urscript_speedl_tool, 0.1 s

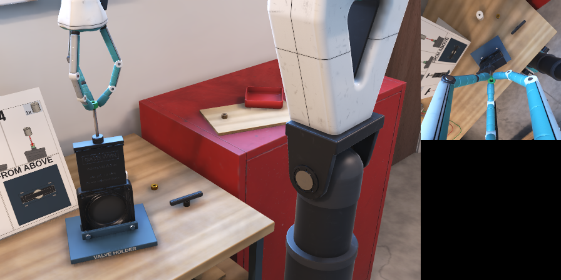R -228 373 879, 0 100 0, 72 0 -69, 10, tips 0 -9 199, 9 6 199, -13 7 199. Camera 691, 0 46 89, 100 1 0

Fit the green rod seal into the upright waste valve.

speedl(in_tool([0.008, 0.006, 0.011, -0.01, 0.00, 0.87]), a=5)
rq_move(255)
set_thumb([0.000, 0.000, 0.000])
set_index([0.000, 0.000, 0.000])
set_middle([0.000, 0.000, 0.000])
